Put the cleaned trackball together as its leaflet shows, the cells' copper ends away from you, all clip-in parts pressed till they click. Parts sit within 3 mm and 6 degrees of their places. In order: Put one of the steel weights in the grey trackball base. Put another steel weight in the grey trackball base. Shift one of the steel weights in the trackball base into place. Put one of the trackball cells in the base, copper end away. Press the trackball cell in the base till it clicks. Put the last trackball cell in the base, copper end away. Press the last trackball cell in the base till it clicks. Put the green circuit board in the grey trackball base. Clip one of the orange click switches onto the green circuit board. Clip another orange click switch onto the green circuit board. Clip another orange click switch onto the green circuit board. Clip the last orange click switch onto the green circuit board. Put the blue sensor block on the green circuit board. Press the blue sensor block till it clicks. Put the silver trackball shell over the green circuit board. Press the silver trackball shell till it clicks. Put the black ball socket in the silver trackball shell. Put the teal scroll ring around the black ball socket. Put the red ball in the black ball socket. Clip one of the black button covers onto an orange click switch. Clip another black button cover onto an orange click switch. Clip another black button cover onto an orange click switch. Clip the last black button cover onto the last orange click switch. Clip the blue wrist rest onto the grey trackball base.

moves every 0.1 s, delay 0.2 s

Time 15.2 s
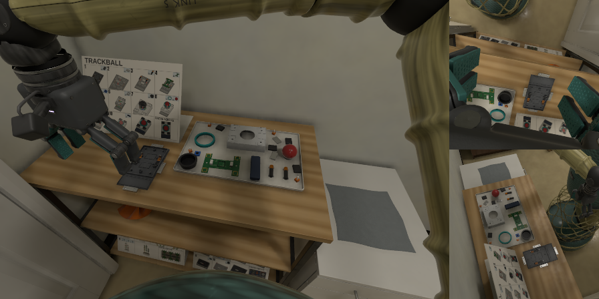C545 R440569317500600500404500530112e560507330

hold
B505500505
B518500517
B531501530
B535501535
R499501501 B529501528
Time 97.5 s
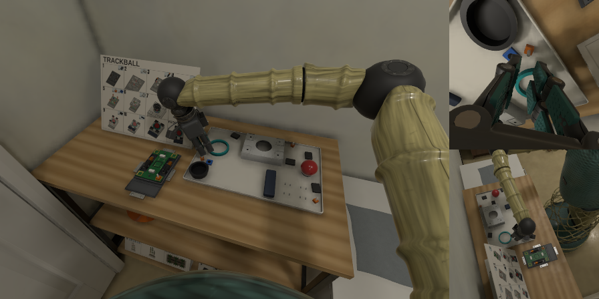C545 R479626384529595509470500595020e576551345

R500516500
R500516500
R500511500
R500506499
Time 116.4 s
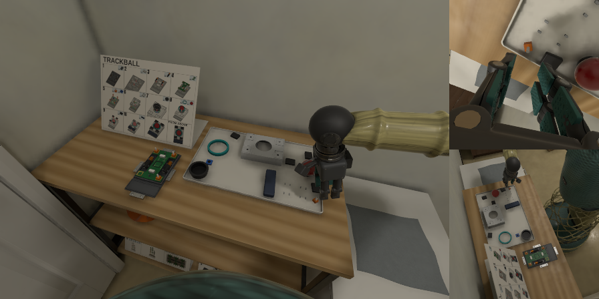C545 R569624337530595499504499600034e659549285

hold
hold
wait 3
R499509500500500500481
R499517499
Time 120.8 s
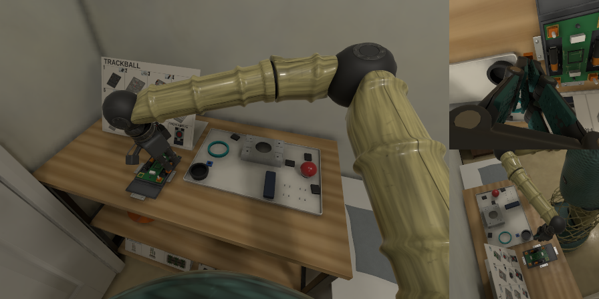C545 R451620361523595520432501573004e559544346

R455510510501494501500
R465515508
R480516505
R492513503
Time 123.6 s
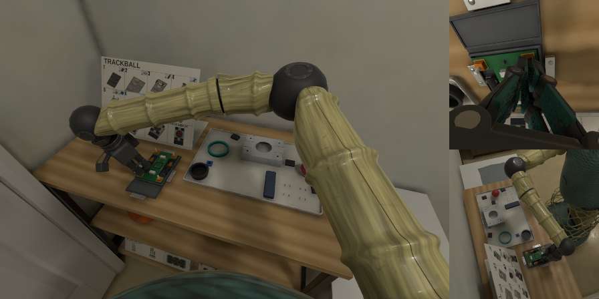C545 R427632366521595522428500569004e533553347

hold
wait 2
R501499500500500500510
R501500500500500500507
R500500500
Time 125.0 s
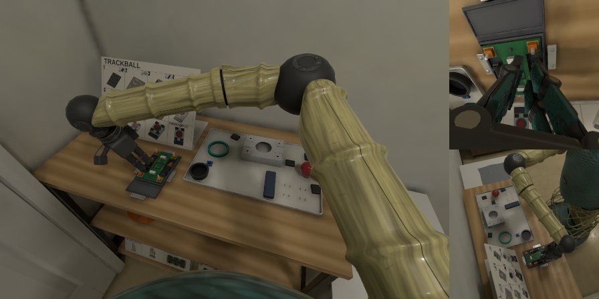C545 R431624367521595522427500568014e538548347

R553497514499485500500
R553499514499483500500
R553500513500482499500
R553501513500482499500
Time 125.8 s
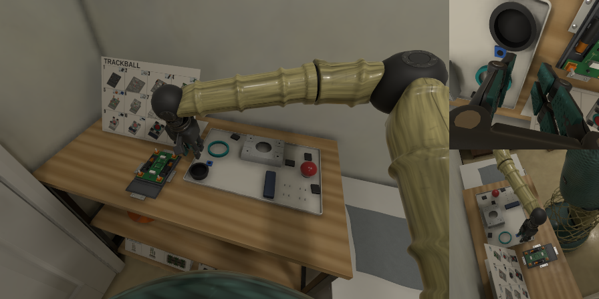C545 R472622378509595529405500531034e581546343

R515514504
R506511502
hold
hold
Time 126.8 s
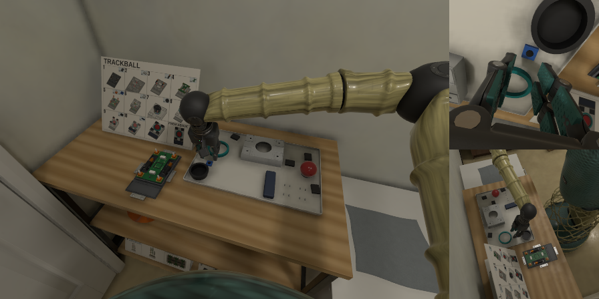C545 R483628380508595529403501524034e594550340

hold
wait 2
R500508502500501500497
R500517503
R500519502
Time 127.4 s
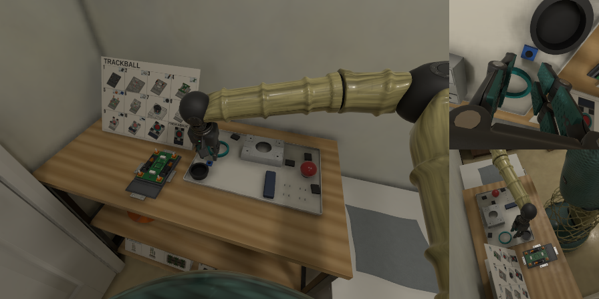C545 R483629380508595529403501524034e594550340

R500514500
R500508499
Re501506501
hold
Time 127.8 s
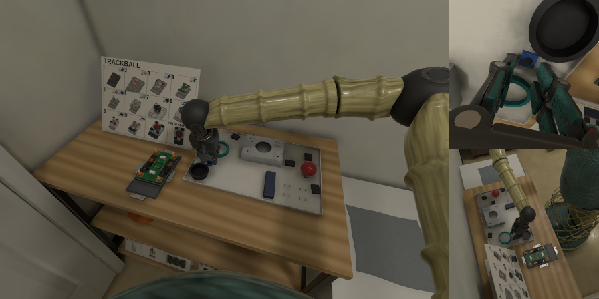C545 R483635381509595529403501525031e593553341

R500499500500500501482
hold
hold
hold
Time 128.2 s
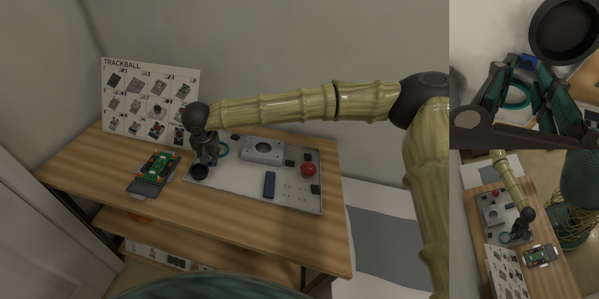C545 R483636381508595529403500525022e594555341

hold
hold
R500492500
R498483500
R491473499
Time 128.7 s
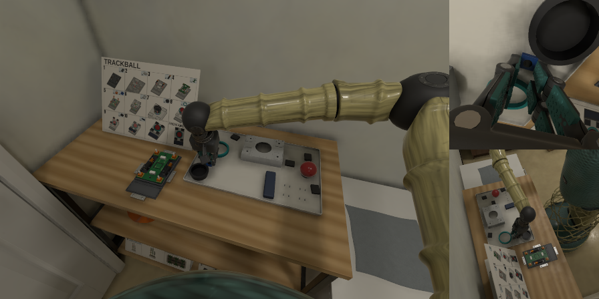C545 R483636381508595529403500525021e594555341

R481470498
R466475496500501499500
R454485495500502499500e457495511
R448494495500502500500
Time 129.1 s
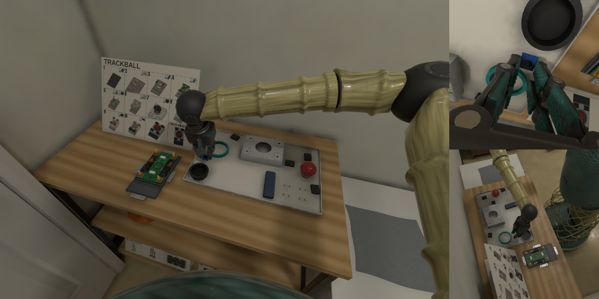C545 R479626381507595529403500525021e591549341

R448499496501502500500
R448501495501502500500
R449503494
R457510496500501501500
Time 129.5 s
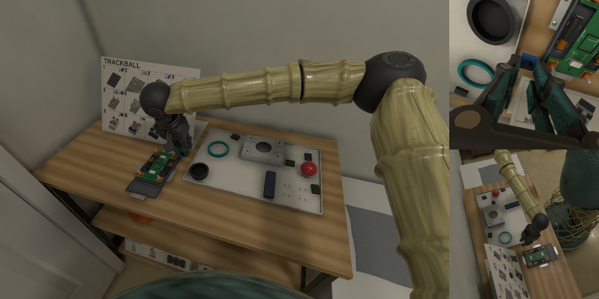C545 R455622379510595529404501528021e565547346

R468515497e470513504
R482516498e483513503
R492514499e492510502
R498507500
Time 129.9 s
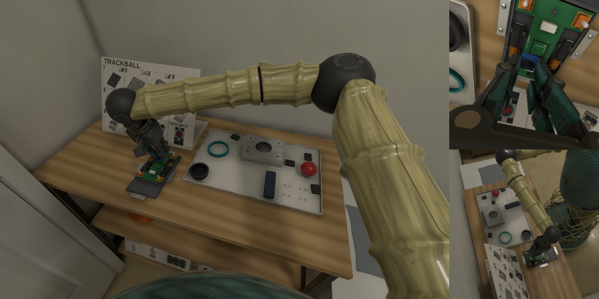C545 R440626377510595528405501530021e552550348

R500502500
hold
hold
R500505500
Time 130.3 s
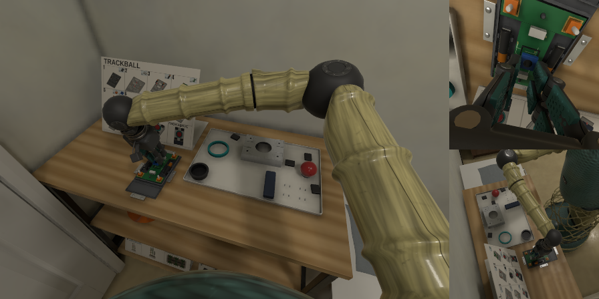C545 R438630377509595528405500530021e550553348

R500511501
R500512501
R500511500
R500510500501500500500
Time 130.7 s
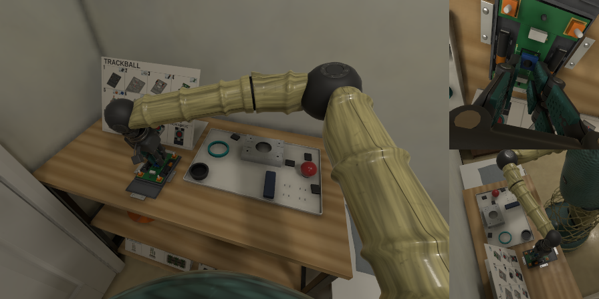C545 R438633377509595528405501530021e550554349

R500513500
hold
hold
R501509500
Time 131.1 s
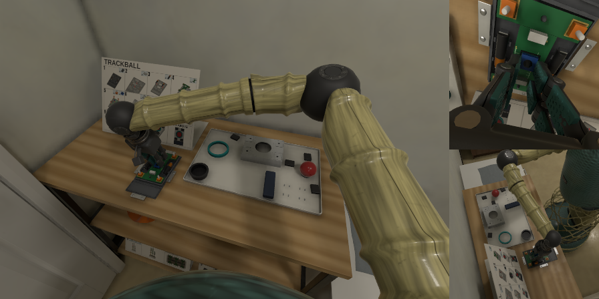C545 R437634378509595529405500530021e550555349

R501505500
R501504500
hold
hold
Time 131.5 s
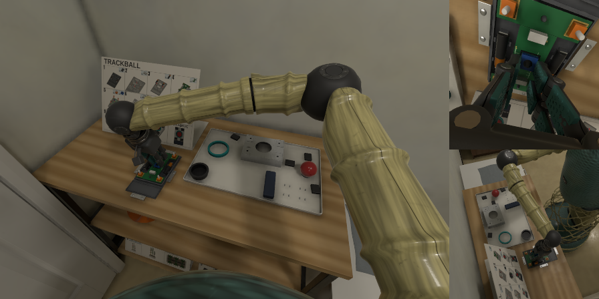C545 R438633377509595529405500530021e550554349

R501504501
R502504502
R501503502
R499503502
R498504500
R499504499
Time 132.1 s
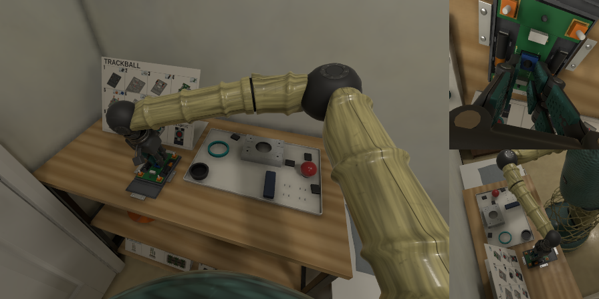C545 R438633378509595529404500530021e550554349

R501504498
R502504499
hold
R501504501
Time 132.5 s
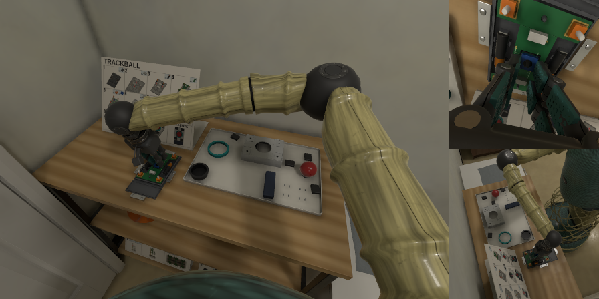C545 R438633377509595529405500530021e550554349

R500509501
R500513501
R500514501
hold
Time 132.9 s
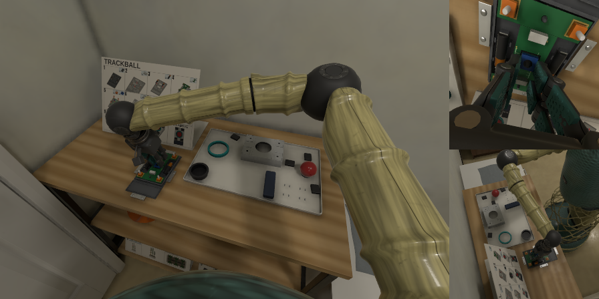C545 R437633378509595529404500530021e550554349

R500509501
R500505501
R500504501
hold
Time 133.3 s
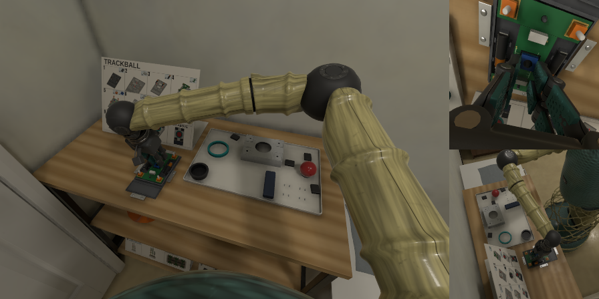C545 R437633377509595529404500530021e550554349

hold
R499503500500500500500
R499503499
R500503498
R503503499
R503503501
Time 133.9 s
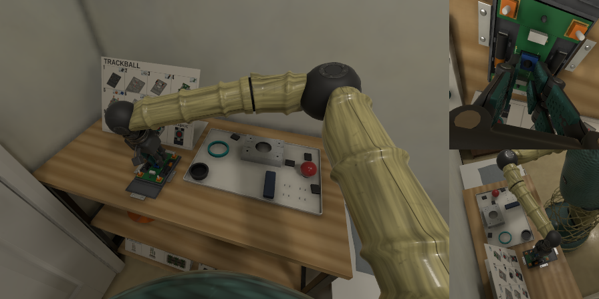C545 R437633377509595529404500530021e550554349

R502503503
R500503503
R498503502
hold
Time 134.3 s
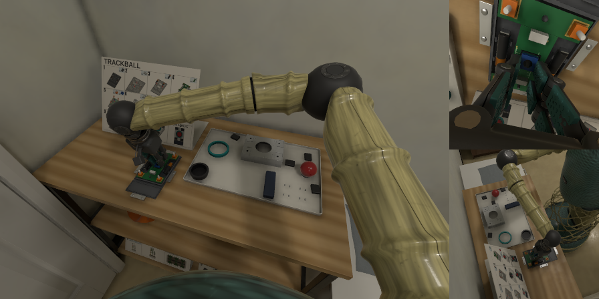C545 R438633378509596528404500530021e550554349

R500504500
R501508499
R501513500
R501514500
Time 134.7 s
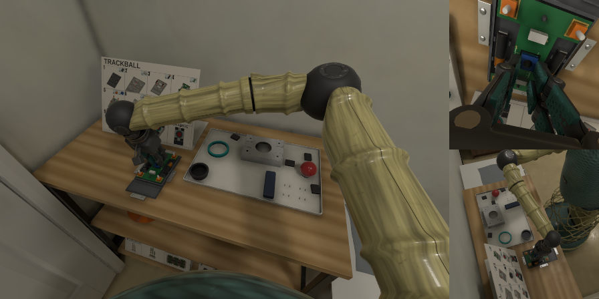C545 R437633378509595529404500530021e550554349

hold
R501509500e500507501
R501505500
R501504500
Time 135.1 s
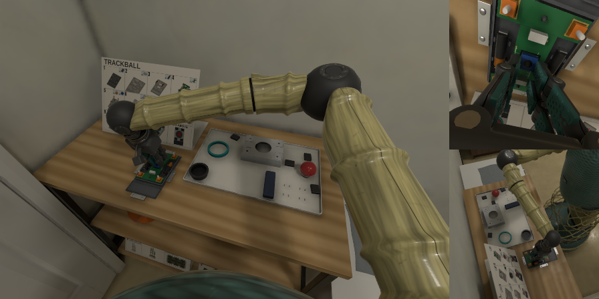C545 R437633378509595528405500530021e550555349

hold
hold
R500500500500500500500
hold
hold
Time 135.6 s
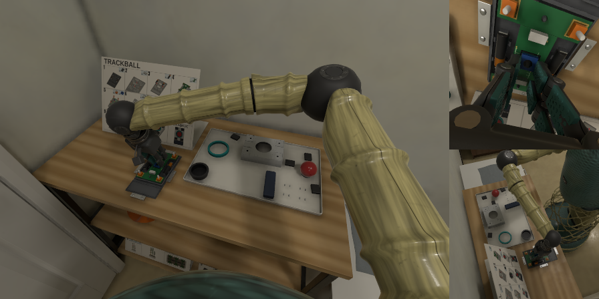C545 R438633377509595529405500530021e550555349

hold
R500500500
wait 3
R500500500500500500510
R500500500500500500505
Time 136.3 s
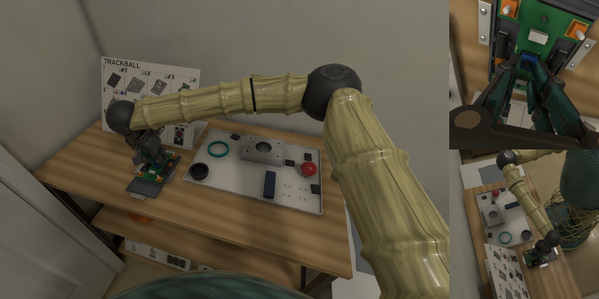C545 R438633377509595529405500530021e550554349

hold
hold
hold
R500496500
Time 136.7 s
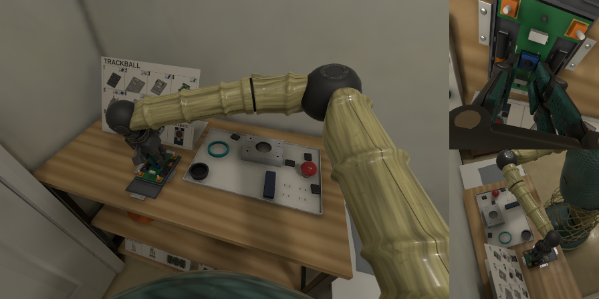C545 R438633377509595529405500530026e550554349

R501494500500500499500
R501495500
R499499499499500500482
R499501498494500502500
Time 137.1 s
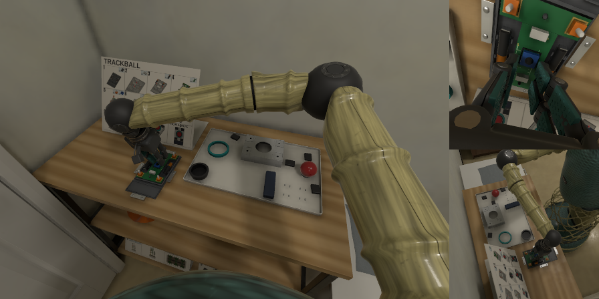C545 R438631377510595529405501530026e550554349

R499501497489500504500
R499501496486501505500
R499502496486501504500
R499502496487500503500
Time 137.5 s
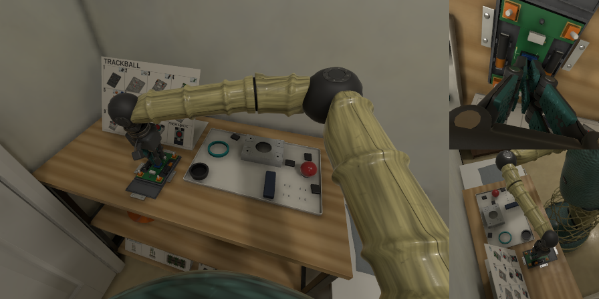C545 R437631376506598518405500530006e552556349

R499503497490500503500
R499508498494500502500
R500512499
R500514499
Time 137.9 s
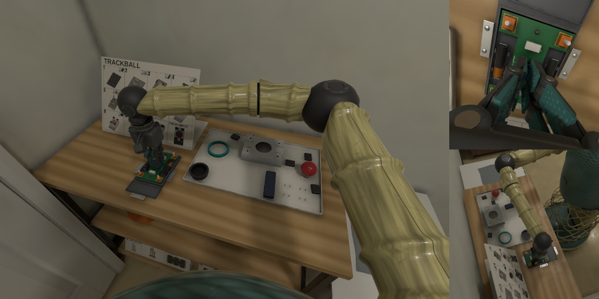C545 R437633375501600501405501530006e554565350

R500514499
R500514500
R500513500
R500508500
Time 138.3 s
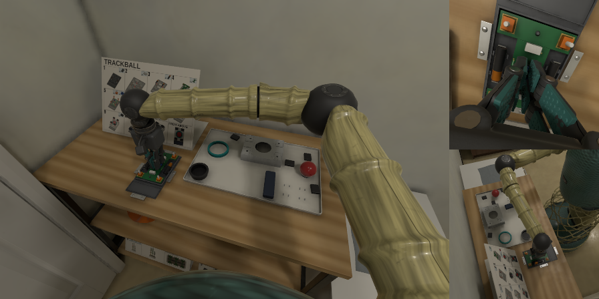C545 R437635375500600501405500530005e554566351

R500503500
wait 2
R500502500
R500500500
R500496500
R504489501
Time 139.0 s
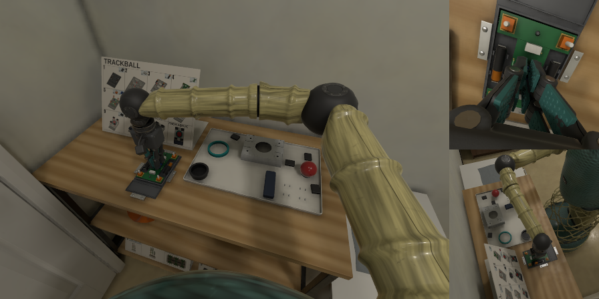C545 R437635375501600500405501530005e554565350

R510483503500501501534
R525482507499504502500e527495498
R539485511498508503500e542498496
R544489512498513505500e547503495
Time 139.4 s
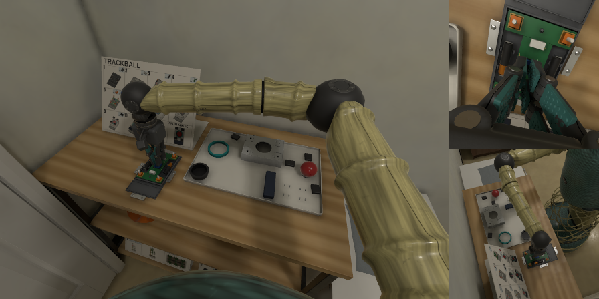C545 R440630376500600500405500531009e556563350

R541494511497517506500
R536497510496518506500
R534498510496518506500
R533498510496517506500
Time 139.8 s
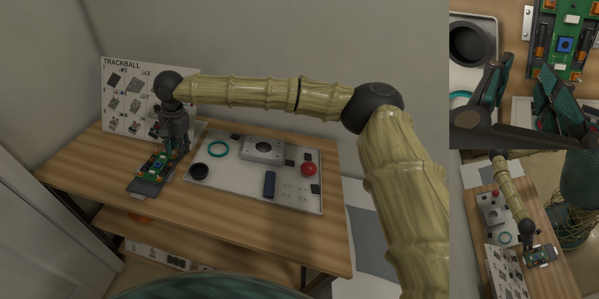C545 R458625380492600498414494550040e575564347

R533498510496517506500
R533498510496518506500
R533498509496518506500
R534498509497518506500
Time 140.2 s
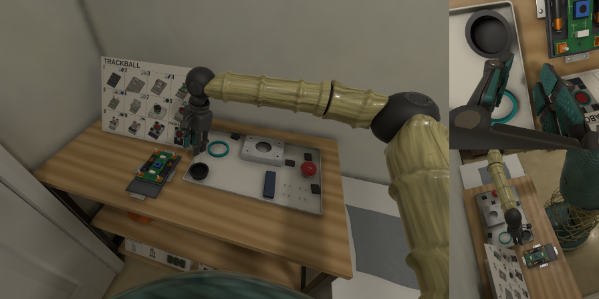C545 R474624385481598496433490574040e596568341

R534497510497518506500e536511484
R533497510496518507500
R533498510496517507500
R533498510497517506500
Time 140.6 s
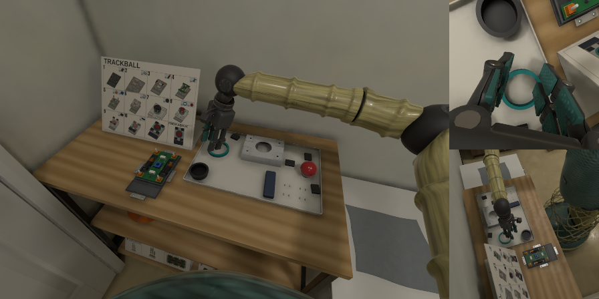C545 R486623389472596497453489588040e608570336

R533497510497518506500
R533497510496518506500
R533498510496518507500
R533498510497518507500
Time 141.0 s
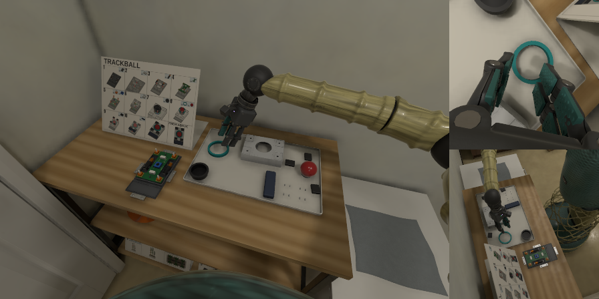C545 R501622393462593501479490597040e623574328

R534498509497518506500
R536497510497517506500
R537497511497517506500
R539499512497514505500
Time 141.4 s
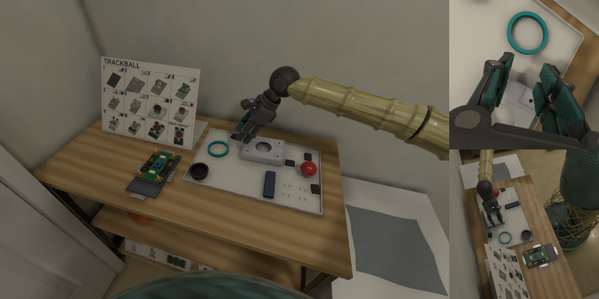C545 R517621398454588509510495599040e637577316

R537501511498510504500
R527503508499506502500e513511486
R516505505e506511493
R507504502e502503498
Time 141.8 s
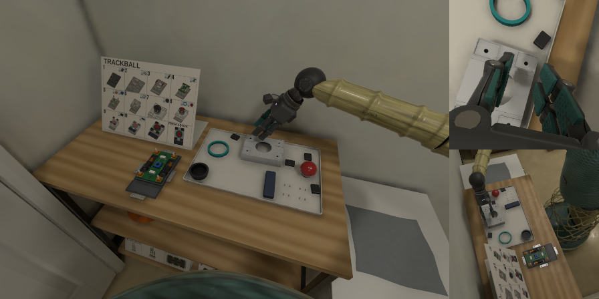C545 R531621402450586514525499597040e644578309

hold
hold
hold
R499501500
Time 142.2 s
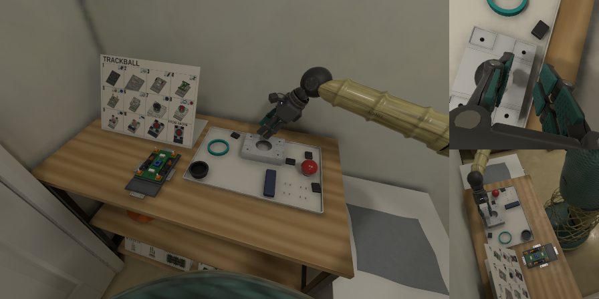C545 R534620402450586514526499597040e646579307

hold
hold
hold
R499509500
R498517501500501500500
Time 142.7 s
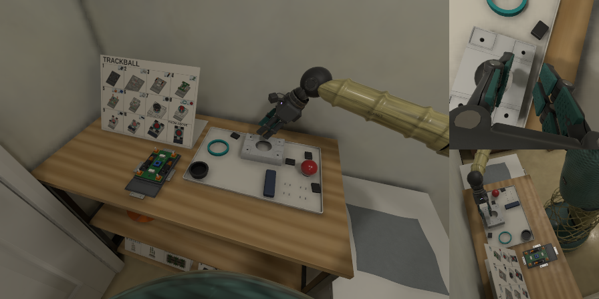C545 R534621402451586514526499597040e646578307

R499519501
R499513500
R500507499
hold
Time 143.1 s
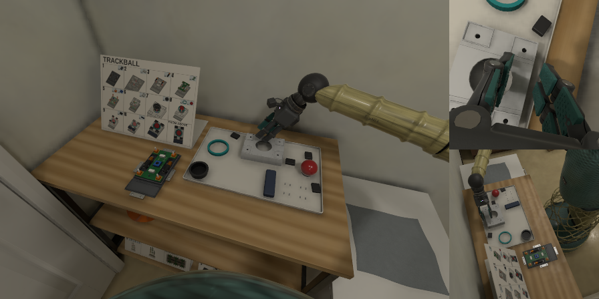C545 R534626403451586515527499596040e646581307

R500501500
R499500500500500500477
hold
R500500500
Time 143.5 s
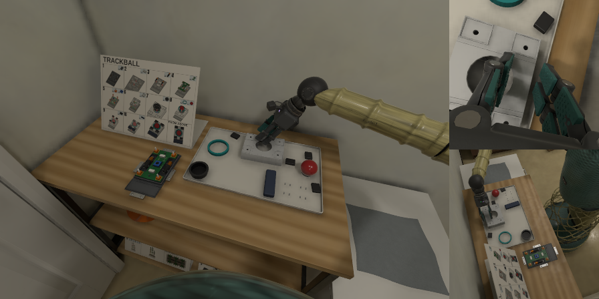C545 R534628402451586515527499596040e646582307

hold
R500500500
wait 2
R499491500
R496480499
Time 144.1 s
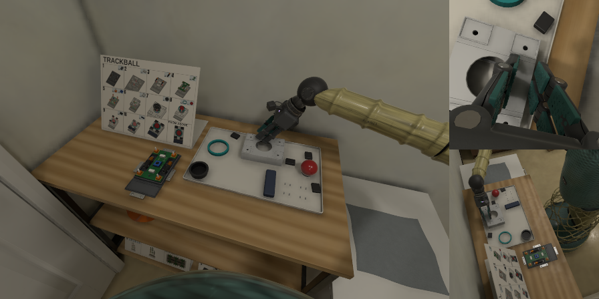C545 R534628403451586514527499596025e646582307

R486470495500499500500
R475466491500496500500
R465474487500490500500
R460484486499485500500
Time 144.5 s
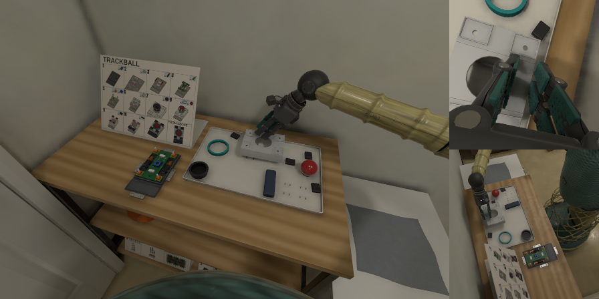C545 R531621402450586515527499596025e645578308

R461494486499481500500
R465498487500480500500
R467500487500481500500
R468500488499481500500
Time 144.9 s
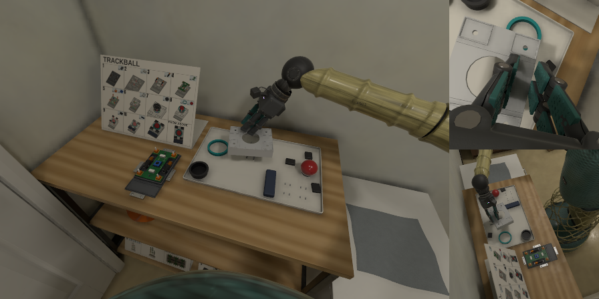C545 R516613396449586504507499600025e637574316

R467500488499481500500
R467500488500481500500
R467499488500481500500
R468499488500481500500
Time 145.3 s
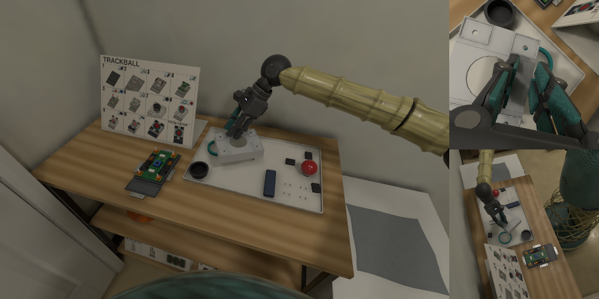C545 R500613390450586487475500597025e624576327

R468500488500481500500
R468500487500481500500
R468500488500481500500
R468500488500481500500
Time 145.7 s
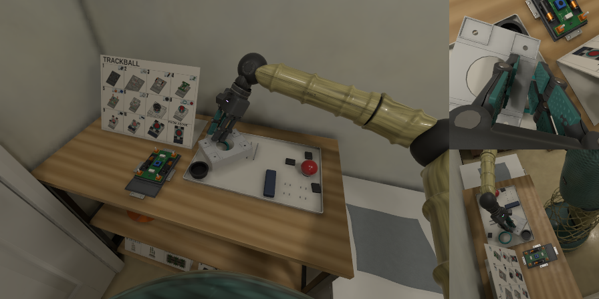C545 R486613385456586474448500586025e610577335

R467500488499480500500
R468500488500480499500
R468500488500481499500
R467500487500481500500
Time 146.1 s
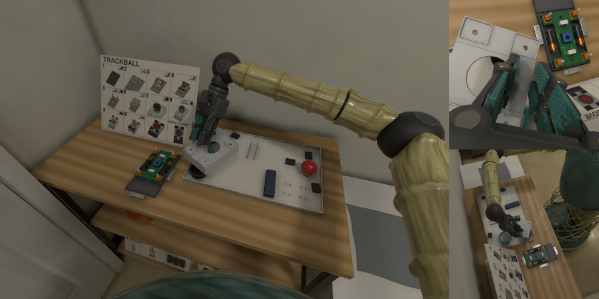C545 R473613380466586461426500567025e594577343

R466500487500481500500
R464501487500482500500
R463504486500485500500
R464507487500489500500
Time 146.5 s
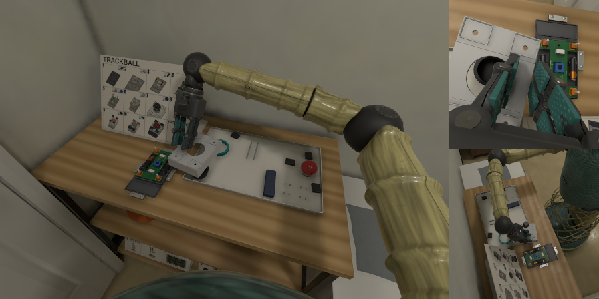C545 R460613376477586454411500546025e580577347

R475509491
R487509495
R496506498
R499502499500500500500
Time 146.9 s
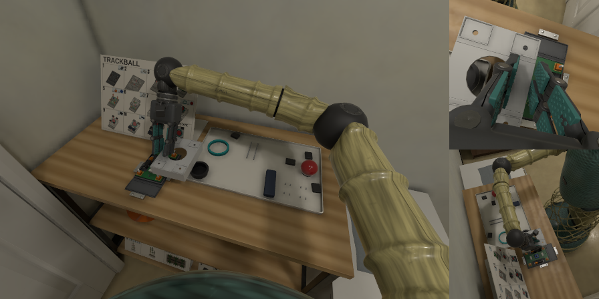C545 R446617371485586451405501531025e564578350

hold
R500500500
R500500500
hold
